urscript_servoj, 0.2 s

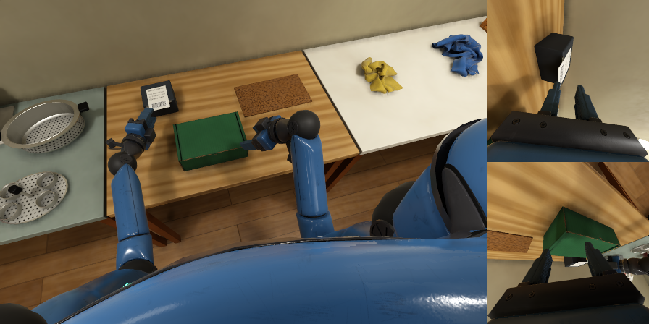R joints 6 -4 130 27 -95 -36, 480 -152 136, 49 41 -77, -64 77 0, 64. L joints 3 6 90 53 -31 -144, 680 158 111, 91 -36 -21, 20 -7 98, 30. Torso joints 653. Base. Camera 92 -17 760, 44 -12 -89, -27 -96 0
servoj([0.0984, -0.0675, 2.2605, 0.4777, -1.6540, -0.6210]) # right
rq_move(80) # right
servoj([0.0553, 0.1131, 1.5637, 0.9305, -0.5332, -2.5219]) # left
rq_move(173) # left
set_torso([0.653])
set_base([0.000, 0.000, 0.0000])

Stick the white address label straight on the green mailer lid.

servoj([0.0997, -0.0565, 2.2777, 0.4796, -1.6800, -0.6090]) # right
servoj([0.0564, 0.1107, 1.5897, 0.9005, -0.5489, -2.4868]) # left
set_torso([0.629])
set_base([0.000, 0.000, 0.0001])
